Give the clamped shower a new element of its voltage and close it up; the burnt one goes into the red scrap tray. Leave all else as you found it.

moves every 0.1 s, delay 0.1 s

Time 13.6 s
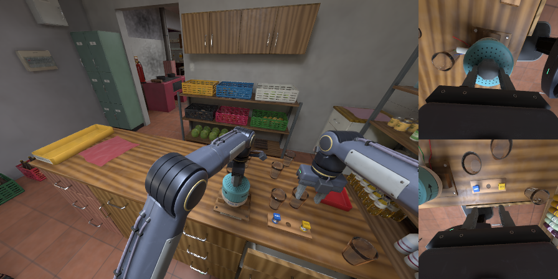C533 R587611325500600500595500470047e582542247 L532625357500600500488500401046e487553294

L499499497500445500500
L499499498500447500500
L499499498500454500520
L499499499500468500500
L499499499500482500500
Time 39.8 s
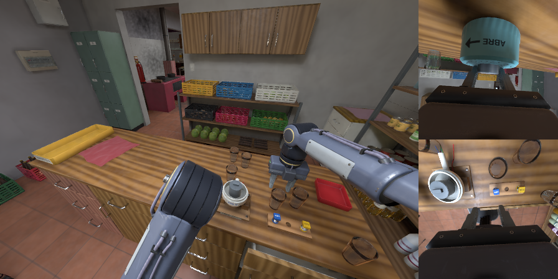C533 R568611336500600500595500470047e578542259 L477645390500553585400500500046e494555290

hold
L499501499
L499503499
L499508499
L500511499
L500509499
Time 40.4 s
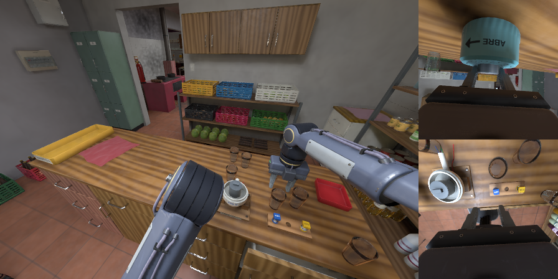C533 R568611336500600500595500470047e578542259 L477647390500553585400500499046e495556292

L500505499501500500524
hold
L499502499
hold
L499502499500500500500
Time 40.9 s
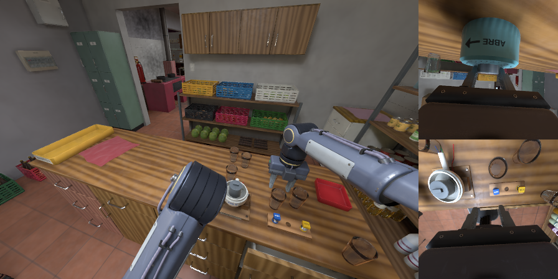C533 R568611336500600500595500470047e578542259 L477649390500553585400500499058e496558293

hold
hold
hold
L499498499497498500500
L499497499494495500500
L500495499491490499500
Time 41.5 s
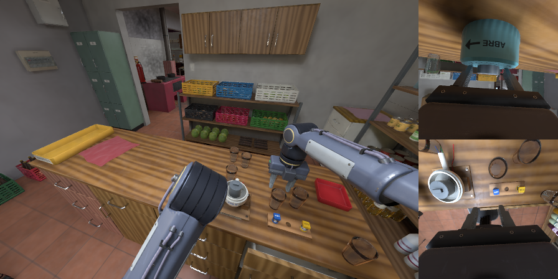C533 R568611336500600500595500470047e578542259 L477649390499554584400500499070e496558293

L500494498488484498500
L500493498485478497500
L499494498484473496500
L499494498482467493500
L500495497482463490500
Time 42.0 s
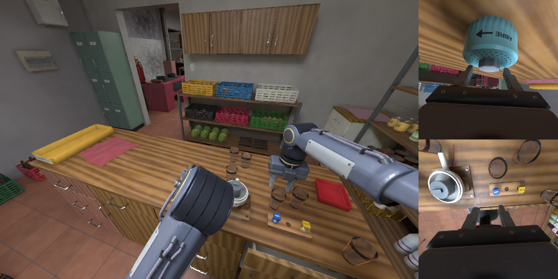C533 R568611336500600500595500470047e578542259 L477646389475573563407501463070e501559289

L499496497483458487500
L498497497484454485500
L498498497487452482500
L499499497491452482500
L499500497494450481500
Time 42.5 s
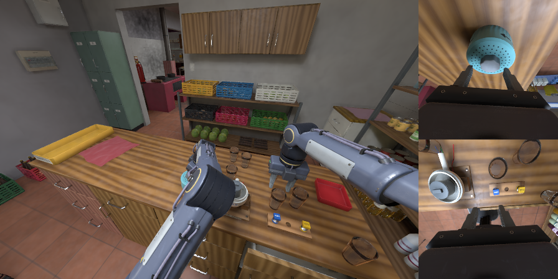C533 R568611336500600500595500470047e578542259 L477645389467593516461502408070e499570306

L499501497497451482500
L499501498501453483500
L499501498503456486500
L499501498504461489500
L499502498504465491500
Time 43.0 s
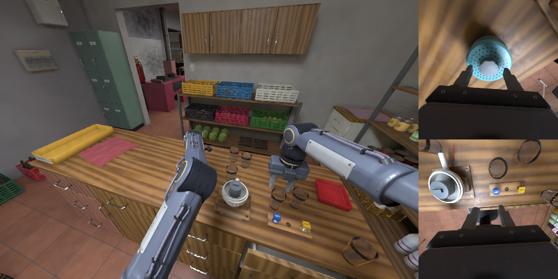C533 R568611336500600500595500470047e578542259 L477645388490599497534501406070e492572313

L500501499504473495500
L500501499503481497500
L500500499502490499500
hold
L500499499500500500500
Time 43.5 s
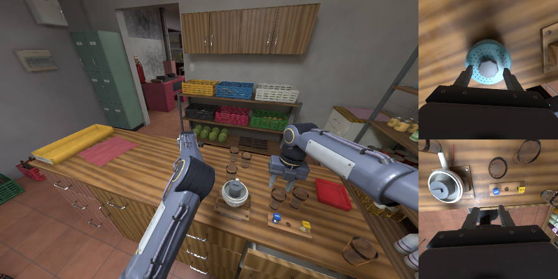C533 R568611336500600500595500470047e578542259 L477646388500600500571500429070e492570312

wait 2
L499501499500500500500
L499503499500498500500
L499507498500496500500e504506502
L499509498500495500500e505507503
L499508498500496500500
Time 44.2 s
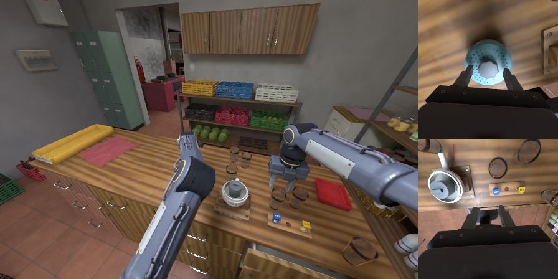C533 R568611336500600500595500470047e578542259 L477648388500600500573500432070e492571313

L499504499500497500500
hold
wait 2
L499499499500500500460
L499499499500500499460
L499500499500500499460
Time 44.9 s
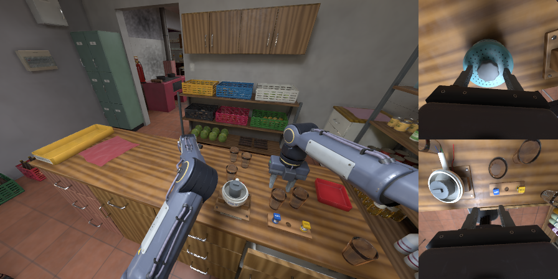C533 R568611336500600500595500470047e578542259 L477650388500600500576500435070e493573313

hold
hold
L500499499500500500460
L500499499500500500490
L500499499500500500490
